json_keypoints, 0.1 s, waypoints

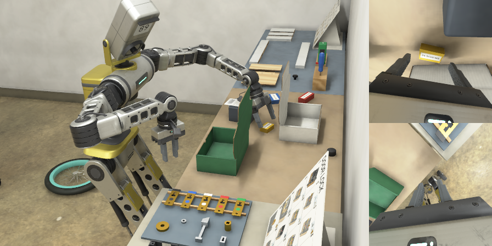R 316 -270 171, 0 0 -100, -57 -82 1, 33. L 568 307 46, 40 -17 -90, 40 92 0, 96. Base. Camera 836 -1519 989, -31 84 -46, 95 31 -6
{"right": {"points": [316.8, -269.7, 291.3, 331.8, -248.3, 171.1, 301.1, -292.1, 171.4]}, "left": {"points": [520.4, 328.2, 153.5, 591.7, 360.7, 45.7, 545.3, 254.2, 45.4]}, "base": [0.0, 0.0, 0.000]}

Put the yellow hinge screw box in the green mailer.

{"right": {"points": [315.6, -270.1, 291.1, 331.2, -248.5, 171.1, 300.7, -292.3, 171.2]}, "left": {"points": [520.6, 327.7, 129.2, 591.7, 359.9, 21.1, 544.7, 253.6, 21.1]}, "base": [-0.7, 0.0, 0.000]}
